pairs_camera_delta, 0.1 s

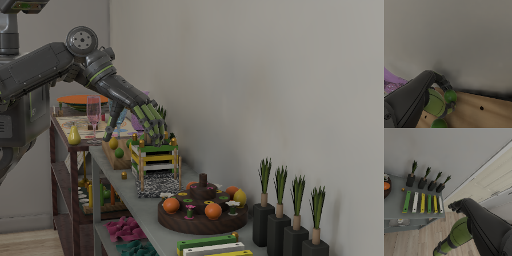R -126 21 1234, -1 98 20, 97 5 -24, 96, tips 15 -12 123, 21 106 124, 4 106 125, -13 107 122, -28 104 102. L -138 34 2469, 21 94 26, -55 34 -76, 29, tips 15 -25 124, 23 -68 125, 6 -69 125, -10 -40 65, -21 -39 59. Base. Camera 580, 1 -98 -19

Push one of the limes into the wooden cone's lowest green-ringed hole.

R: position x=+0 y=+0 z=+0 | L: position x=+0 y=+0 z=+0 grip=-17 thumb thumb_x=+4 thumb_y=-35 thumb_z=-15 index index_x=-2 index_y=+18 index_z=-6 middle middle_x=-1 middle_y=+17 middle_z=-8 ring ring_x=+0 ring_y=+0 ring_z=-3 little little_x=+1 little_y=+0 little_z=-3 | base forward=+0 left=+0 turn_left=+0.0
